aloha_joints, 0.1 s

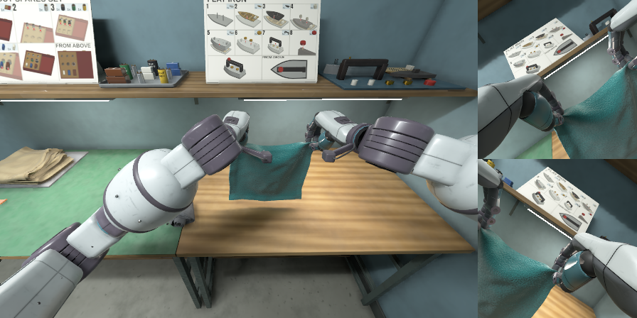R joints 93 69 -63 135 25 -65 68, 705 -232 1102, 53 4 -85, 85 8 53, 0, tips 22 51 151, 30 71 154, 6 71 153. L joints 77 26 -47 130 7 -92 50, 705 -5 1101, 52 -7 -85, -84 12 -53, 0, tips 22 -48 154, 31 -64 155, 6 -63 155. Torso joints 435. Base. Head 0 37. Camera 224 0 1403, 80 0 -60, 0 -100 0
[1.341, 0.450, -0.820, 2.273, 0.121, -1.611, 0.867, 0.00, 0.022, -0.048, 0.154, 0.031, -0.064, 0.155, 0.006, -0.063, 0.155, 1.624, 1.202, -1.105, 2.348, 0.435, -1.126, 1.190, 0.00, 0.022, 0.051, 0.151, 0.030, 0.071, 0.154, 0.006, 0.071, 0.153, 0.435, 0.000, 0.000, 0.000, 0.000, 0.648]

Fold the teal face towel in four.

[1.333, 0.455, -0.822, 2.268, 0.103, -1.586, 0.870, 0.00, 0.024, -0.072, 0.144, 0.029, -0.049, 0.148, 0.007, -0.054, 0.150, 1.611, 1.199, -1.106, 2.340, 0.408, -1.113, 1.201, 0.00, 0.024, 0.068, 0.144, 0.029, 0.056, 0.148, 0.006, 0.064, 0.150, 0.435, 0.000, 0.000, 0.000, 0.000, 0.648]
